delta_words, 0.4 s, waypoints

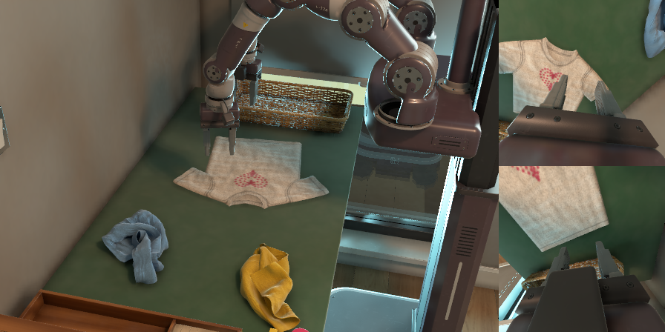R -2 805 1672, -1 100 0, -95 -1 33, 52. L -60 807 1376, 0 100 0, -100 0 -9, 52. Base. Camera 1744, 1 53 85, 100 -2 0

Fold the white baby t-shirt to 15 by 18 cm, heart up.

R left 25 down 25 away 16 ccw 13 L right 4 down 27 away 13 cw 11 B500500500
